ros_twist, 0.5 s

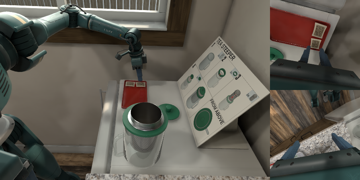R 370 -190 250, 0 0 -100, 0 100 0, 110. L 381 557 58, 19 4 -98, -26 96 -1, 32. Base. Camera 570 -236 592, -21 77 -61, 96 29 4

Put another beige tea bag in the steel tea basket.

right_twist: {linear: {x: 0.000, y: 0.000, z: 0.000}, angular: {x: 0.00, y: 0.00, z: 0.00}}
right_gripper: {position: 0.110}
left_twist: {linear: {x: 0.003, y: 0.001, z: -0.068}, angular: {x: 0.00, y: 0.00, z: 0.00}}
left_gripper: {position: 0.032}
cmd_vel: {linear: {x: 0.000, y: 0.000}, angular: {z: 0.000}}
